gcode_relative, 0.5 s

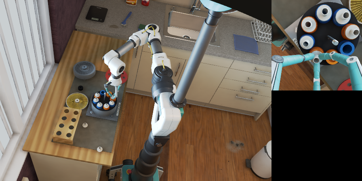R 270 -321 127, 0 0 -100, 25 -97 0, 10, tips 0 -12 198, 9 6 199, -10 6 199. Base. Camera 387 828 1610, -14 -62 -77, -99 5 14

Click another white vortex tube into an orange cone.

G91 G1 X-0.5 Y0.2 Z-20.6 A0.0 B0.0 C0.0 S0.0
M100 (thumb) 0.0 1.2 -0.7
M100 (index) -1.0 -0.9 -0.7
M100 (middle) 1.0 -0.3 -0.2
